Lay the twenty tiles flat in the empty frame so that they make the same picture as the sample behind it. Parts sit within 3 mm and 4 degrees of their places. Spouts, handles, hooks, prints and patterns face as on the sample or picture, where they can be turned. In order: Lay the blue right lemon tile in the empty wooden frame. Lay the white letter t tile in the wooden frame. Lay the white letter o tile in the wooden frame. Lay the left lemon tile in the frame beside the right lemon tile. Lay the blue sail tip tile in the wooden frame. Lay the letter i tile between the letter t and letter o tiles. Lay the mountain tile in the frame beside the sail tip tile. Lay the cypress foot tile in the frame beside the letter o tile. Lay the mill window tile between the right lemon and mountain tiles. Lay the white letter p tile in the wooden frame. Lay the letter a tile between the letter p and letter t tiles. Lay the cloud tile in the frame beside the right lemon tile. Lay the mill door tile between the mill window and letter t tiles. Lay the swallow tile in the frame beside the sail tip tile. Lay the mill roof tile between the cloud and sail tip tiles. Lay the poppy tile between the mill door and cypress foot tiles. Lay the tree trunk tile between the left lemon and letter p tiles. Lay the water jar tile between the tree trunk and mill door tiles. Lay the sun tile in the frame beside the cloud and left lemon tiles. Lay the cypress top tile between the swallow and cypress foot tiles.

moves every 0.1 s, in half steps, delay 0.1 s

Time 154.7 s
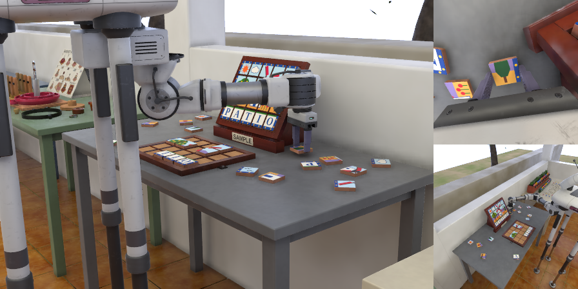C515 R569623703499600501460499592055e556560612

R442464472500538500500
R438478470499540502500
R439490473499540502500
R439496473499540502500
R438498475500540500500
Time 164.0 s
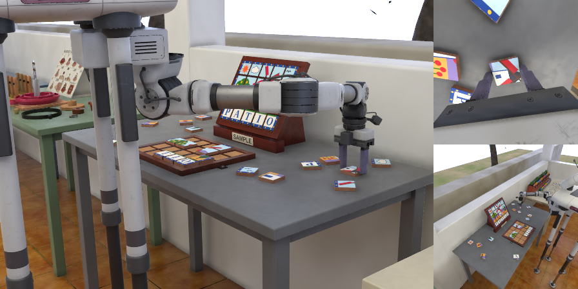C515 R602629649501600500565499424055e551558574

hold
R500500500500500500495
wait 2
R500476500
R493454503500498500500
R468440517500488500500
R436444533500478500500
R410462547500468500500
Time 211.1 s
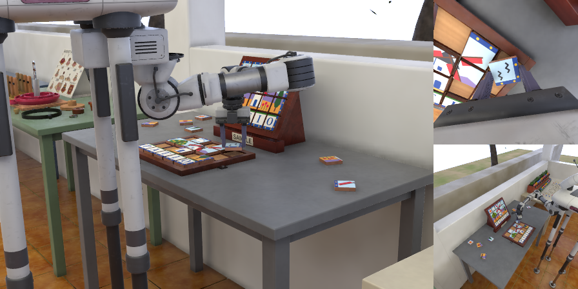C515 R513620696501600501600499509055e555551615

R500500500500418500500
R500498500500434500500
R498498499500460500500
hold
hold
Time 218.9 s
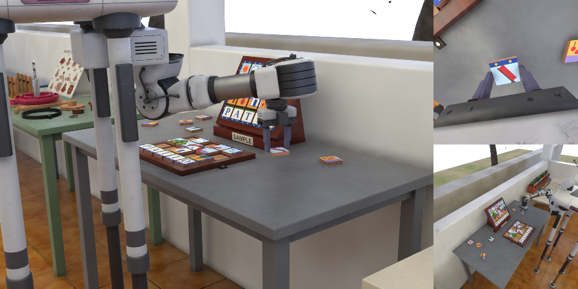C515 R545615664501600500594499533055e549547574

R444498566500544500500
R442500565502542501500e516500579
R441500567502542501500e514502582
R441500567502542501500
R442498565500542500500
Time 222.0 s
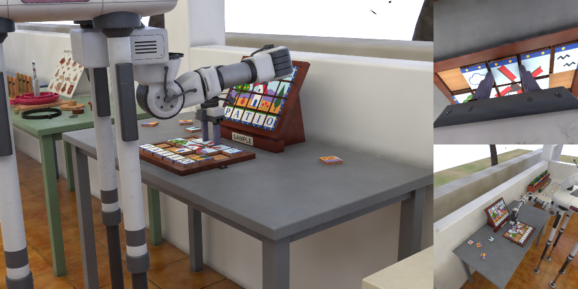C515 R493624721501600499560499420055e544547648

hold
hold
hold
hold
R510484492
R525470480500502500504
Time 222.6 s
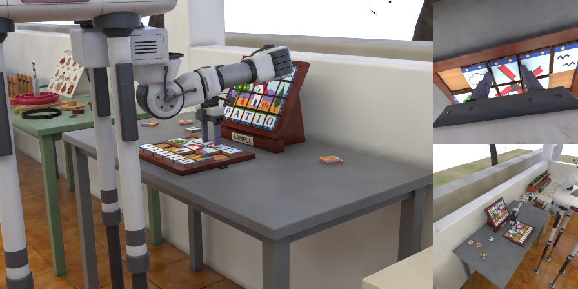C515 R494622720501600499561499420061e544546647

R550470463500506500500e525488442
R570480450502510501500
R587492442500512500500
R593496441500512500500
R595500440500512500500
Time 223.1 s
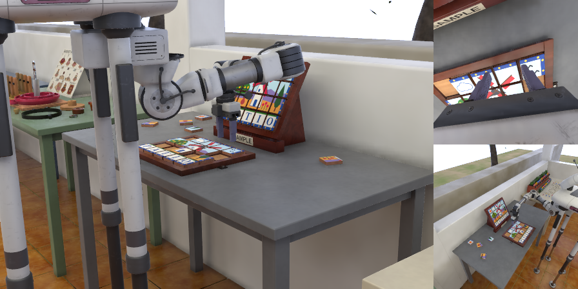C515 R512618708501600500554499416065e551544628

R597500441500512500500
R598500444498512499500
R598500447498512499500
R600500448500512500500
R602500449500512500500
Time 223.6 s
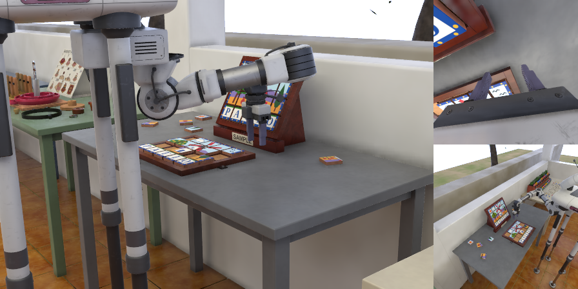C515 R537618694501600500545499411065e554543606

R604500453500512500500
R603500457500510500500
R604500460500512500500
R605500462498512499500
R607502466498512499500
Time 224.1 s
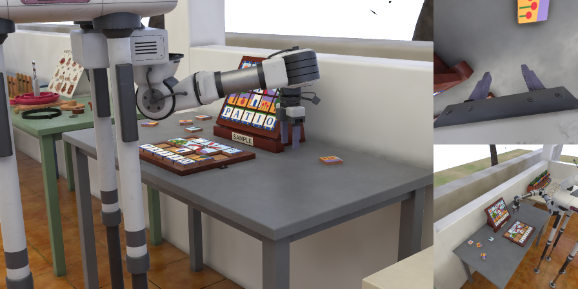C515 R561618684500600500536500407065e554544596

R608504472498512499500
R603514476501512498500
R590522482501510498500
R565530487
R538532493500504500500
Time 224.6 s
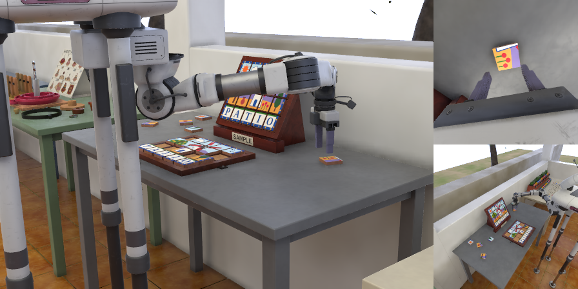C515 R587621678500600500527499404065e554548594

R515522498
R504508500
hold
hold
R499510502
R501518503
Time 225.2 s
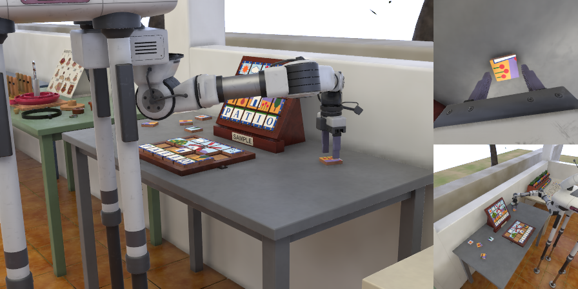C515 R590625678500600500526500403065e555551595

R501518503
R500512500
R500506500
hold
R500500500
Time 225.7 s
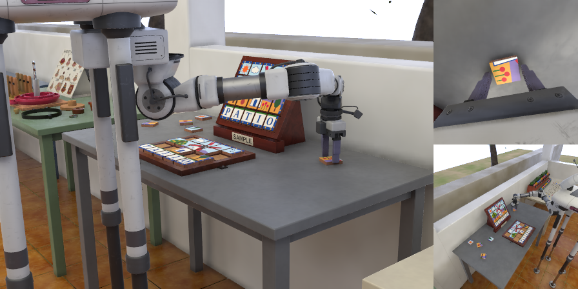C515 R590628678500600500526499403065e555553596

R500500500500498500486
hold
R500500500
hold
hold
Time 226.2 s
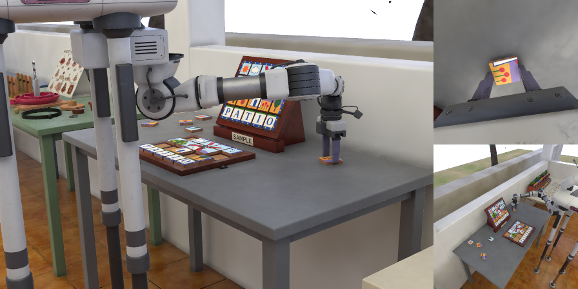C515 R590628678500600500527499404055e555553596

hold
R500500500500500500495
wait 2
R500476500
R493454500500498500500
R467440503500484500500
R439446506500470500500
R424462508500462500500
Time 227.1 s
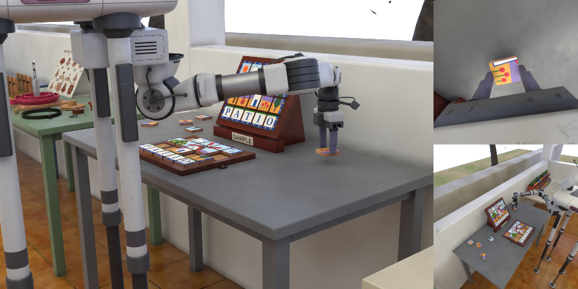C515 R584618678501600500537500407055e554547593

R422480507500460500500e497490486
R421492509500460500500
R420498510500460500500
R420498510500460500500
R421500509499460502500
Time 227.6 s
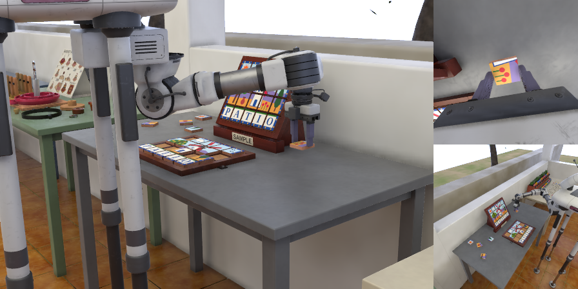C515 R565615680501600500564499423055e553545591

R421500509499460502500
R421500509500460500500
R421498509500460500500
R419498508500460500500
R419498508499460502500
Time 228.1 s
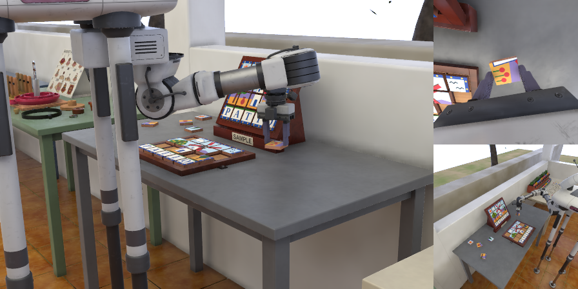C515 R543615682501600500588499453055e554544593

R421500509499460502500
R421500509500460500500
R420500510500460500500
R421498509500460500500
R421498509499460502500
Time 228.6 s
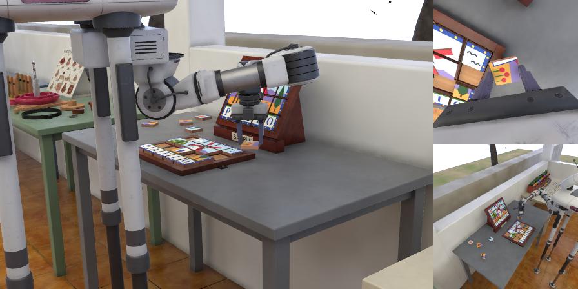C515 R525615684501600500599499484055e554543598

R421500509500460500500
R421500509500460500500e503508544
R419500508502460501500
R418498509499460502500
R420498510499460502500
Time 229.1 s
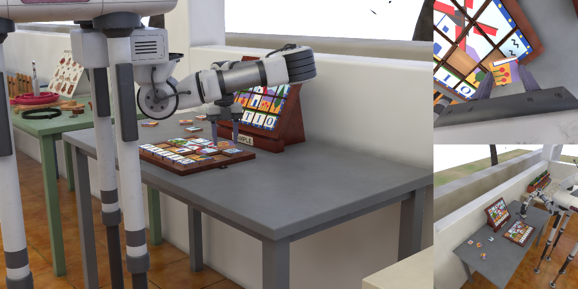C515 R502615686501600501597499523055e554544613

R420500510500460500500
R421504509502460501500
R422510507500462500500
R431518508500466500500
R444522507500472500500
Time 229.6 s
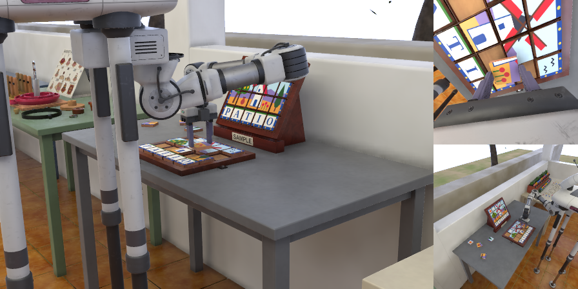C515 R484617688501600501586499552055e552545627

R467516503499484502500
hold
R500500500
hold
R500502500
R500510500
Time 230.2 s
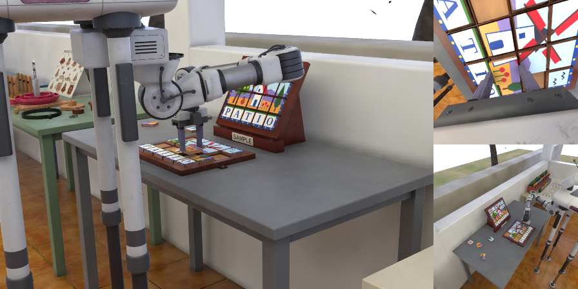C515 R478620689500600500580500560055e550547634

R500518500500498500500
R502518501
R502514501502500501510
R500506500502500501506
R498502499500500500500
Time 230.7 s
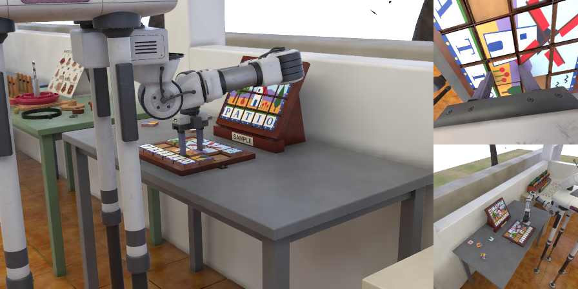C515 R478623689500600501580499561055e550548635

R500500500
hold
hold
hold
R500492500500500500504
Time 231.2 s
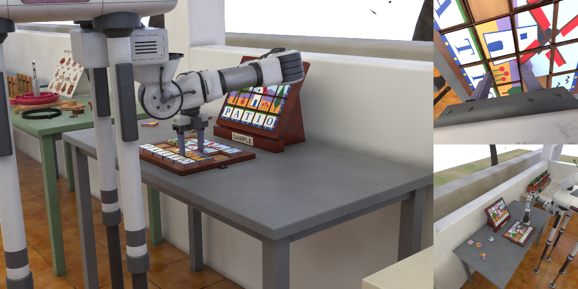C515 R478624689500600501580499561061e550548635

R500486500
R500488500
hold
R500498500
hold
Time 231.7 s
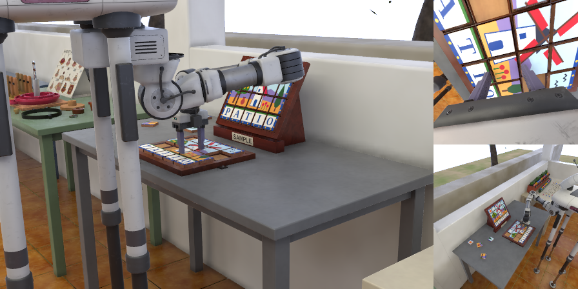C515 R478621689500600501580499561065e550547634

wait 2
B499501500
B499503501
B499506502
B498510503
B497514504
B497517505
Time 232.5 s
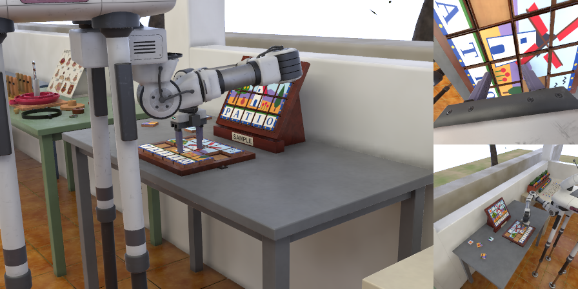C515 R476621691500600501579500561065e548547637

B497520506
B496523506
B495527507
B494530508
B493532509
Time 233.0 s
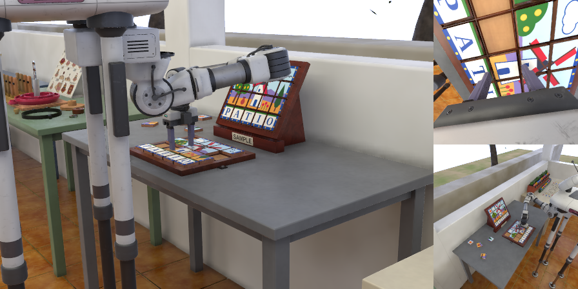C515 R467621703500600501578499563065e539547652

B493534510
B493537510
B493539511
B492541511
B492543512
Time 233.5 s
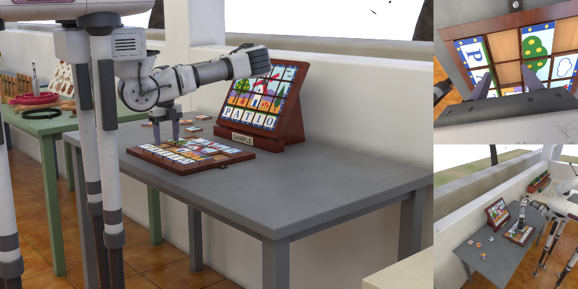C515 R452621720500600501575500566065e525547673

B491544513
B491546513
B491547513
B491547513
B490547514
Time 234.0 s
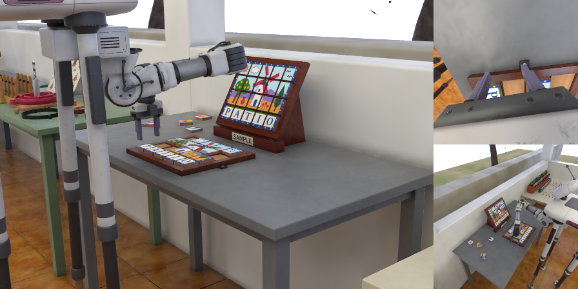C515 R432621742500600501572499569065e507547698

B490548514
B491548513
B491548513
B491547513
B491547513
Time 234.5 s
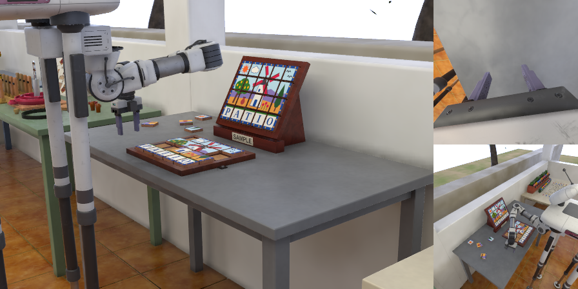C515 R410621763500600501569500572065e487547723

B491545513
B491544513
B492542512
B492541511
B492539511
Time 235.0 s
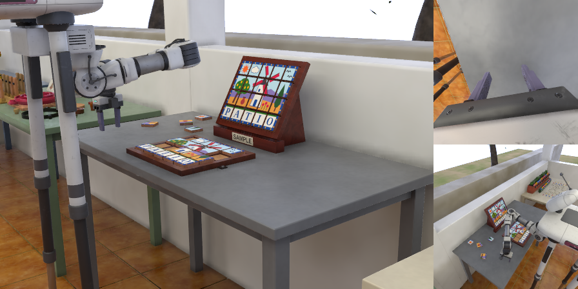C515 R389621782500600501566499575065e468547745

B493537510
B494534510
B494531509
B494529508
B495526507
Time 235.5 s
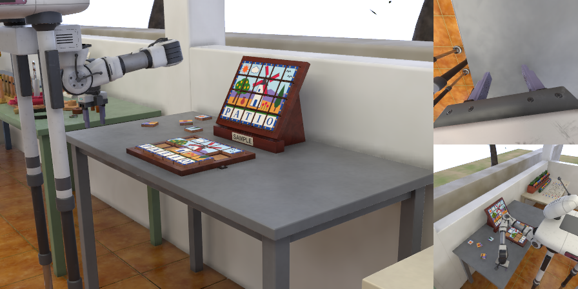C515 R372621796500600501563500578065e453547761

B496523506
B497519506
B497516505
B497513504
B498510502
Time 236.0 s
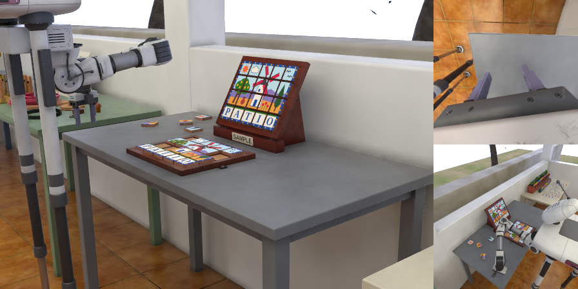C515 R362621803500600501562499579065e445547769

B499506501
hold
hold
hold
R519490507500498500500
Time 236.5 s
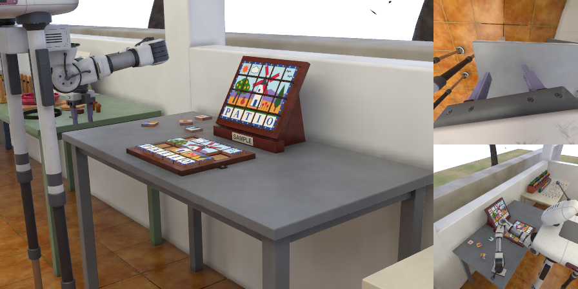C515 R360621805500600501561499579065e443547771

R541480514500494500500
R566480523500490500500
R582488528500488500500
R593494533500486500500
R597496534500484500500
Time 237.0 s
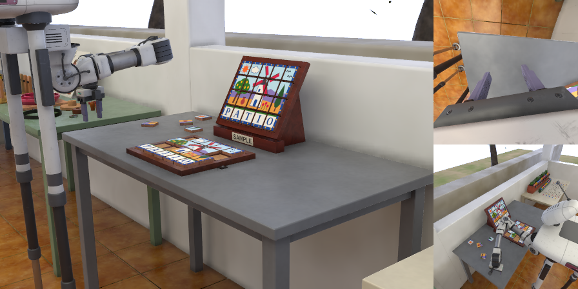C515 R374618811500600501555500583065e450546759

R600498533500484500500
R602500534498486499500
R601502536499486497500
R599502537501484498500
R599502535500484500500
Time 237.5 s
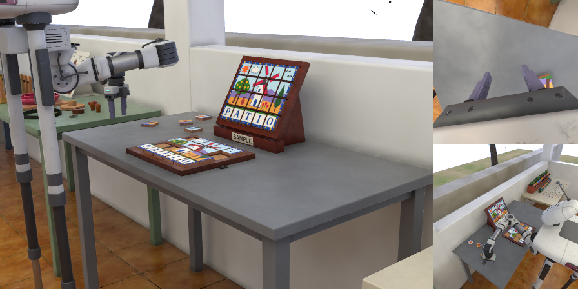C515 R399618820500600500544500590065e455548747

R597504534500484500500
R591514532501486498500
R582524528501488498500
R558530521500492500500
R535530513500494500500
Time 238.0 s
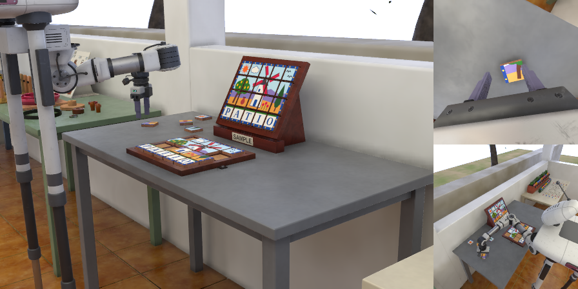C515 R422621828500600500532500595065e456552744

R513520506
hold
R500500500
hold
hold
hold
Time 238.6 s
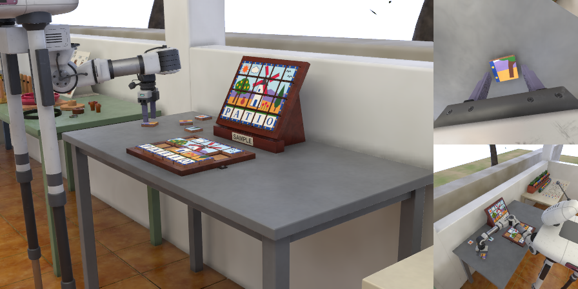C515 R425625829500600500530500595065e456553744

R499506497
R500512496
R500514496
R502514497
R501514498
R500512500
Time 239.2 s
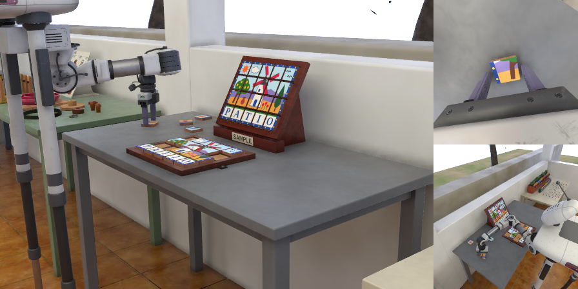C515 R425627828500600500530500595065e457555744

R500508500
R500502500
hold
R500498500500500500486
R500500500
hold
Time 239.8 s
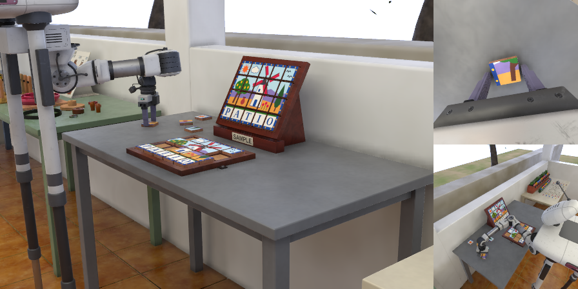C515 R425629828500600500530500595065e457555744

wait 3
R500500500500500500495
hold
hold
R500476500
R502454494500504500500
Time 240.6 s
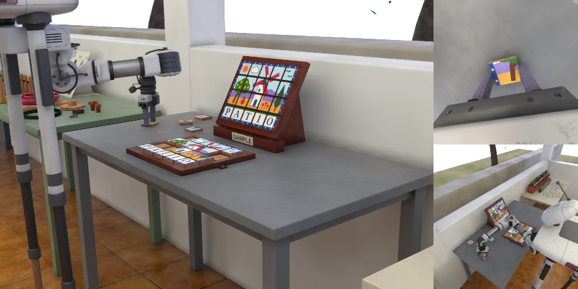C515 R425629828500600500530500595055e457554744

R507442471500518500500e505472465
R512450448500532500500e508476446
R516464434500540500500
R515478431500542500500
R515490431500542500500
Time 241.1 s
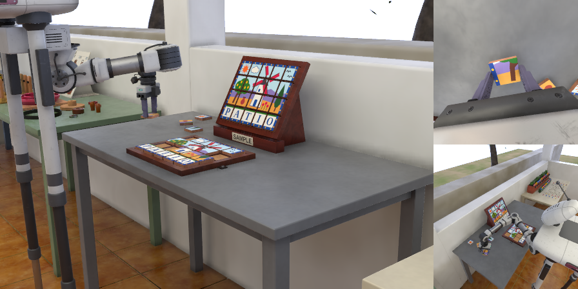C515 R428617818500600501551499586055e458548730

R516496434500542500500
R517500433500540500500
R517500433500540500500
R515498431499542502500
R515498431499542502500
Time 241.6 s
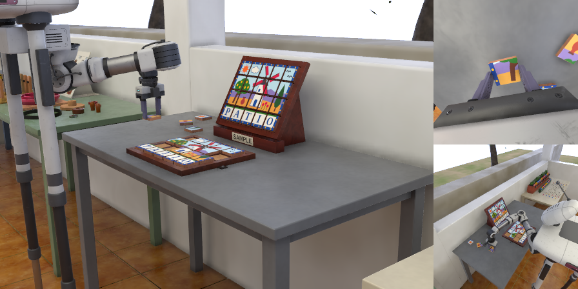C515 R432616801500600501579499562055e458546712

R517500433498542499500
R516500434498542499500
R514500433500542500500
R515500431500540500500
R515500431500540500500
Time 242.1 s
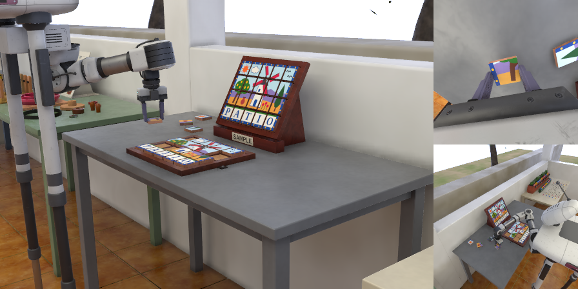C515 R436616785501600501595499532055e455544697

R517500433500542500500
R517500433500542500500
R515498431499542502500
R515498431499542502500
R514500433500542500500
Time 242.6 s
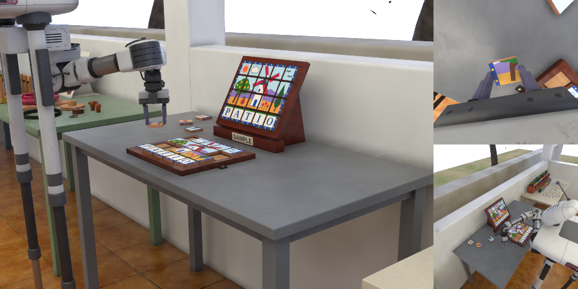C515 R441616766500600501600500492055e445541674

R517500433498540499500
R515500431498540499500
R515500431500542500500
R514500433500542500500e447502442
R516500434500542500500
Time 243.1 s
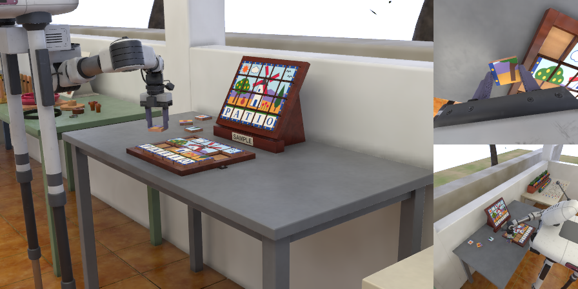C515 R445616750501600500592499460055e434540661

R516502434500540500500
R515504431500540500500
R514508433500540500500
R514516440500536500500
R513522454500530500500
